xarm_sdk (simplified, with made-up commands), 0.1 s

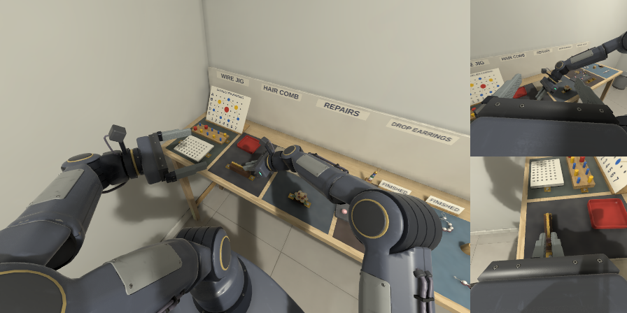R 404 368 62, -17 73 -66, 97 23 0, 11. L 183 367 320, 95 -30 -11, -31 -94 -12, 110. Base. Camera 26 57 645, 48 49 -73, 71 -70 0
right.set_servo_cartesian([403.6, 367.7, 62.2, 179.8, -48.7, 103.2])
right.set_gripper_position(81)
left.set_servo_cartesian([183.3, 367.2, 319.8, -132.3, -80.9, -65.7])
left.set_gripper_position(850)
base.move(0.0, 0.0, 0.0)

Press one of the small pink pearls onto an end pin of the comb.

right.set_servo_cartesian([403.4, 368.2, 61.4, 180.1, -47.9, 102.9])
right.set_gripper_position(159)
left.set_servo_cartesian([184.1, 368.1, 319.7, -132.2, -80.8, -65.8])
